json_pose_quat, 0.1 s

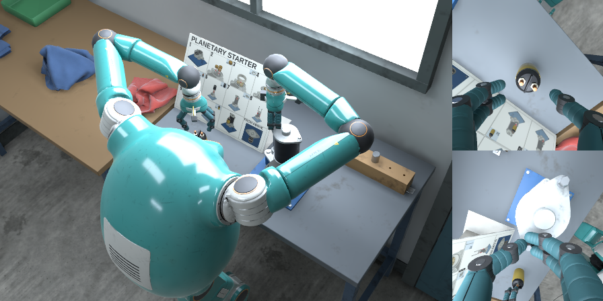R 394 -61 236, 0 0 -100, -88 -48 0, 0, tips 0 -9 145, 12 4 145, -12 11 147. L 308 210 121, 1 0 -100, -65 76 0, 62, tips 0 40 146, 12 -39 147, -12 -39 147. Base. Camera -500 -706 1465, 45 44 -78, 63 -77 -8
{"right": {"position": [0.394, -0.061, 0.236], "rotation": [0.001, -0.861, 0.509, 0.002], "gripper": 0.000, "thumb": [0.000, -0.009, 0.145], "index": [0.012, 0.004, 0.145], "middle": [-0.012, 0.011, 0.147]}, "left": {"position": [0.308, 0.210, 0.121], "rotation": [0.004, -0.347, 0.938, 0.001], "gripper": 0.062, "thumb": [0.000, 0.040, 0.146], "index": [0.012, -0.039, 0.147], "middle": [-0.012, -0.039, 0.147]}, "base": [0.000, 0.000, 0.000]}

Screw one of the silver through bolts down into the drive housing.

{"right": {"position": [0.391, -0.061, 0.236], "rotation": [0.001, -0.700, 0.714, 0.002], "thumb": [0.000, -0.003, 0.142], "index": [0.012, 0.003, 0.144], "middle": [-0.012, 0.003, 0.144]}, "left": {"gripper": 0.063, "middle": [-0.012, -0.040, 0.147]}}
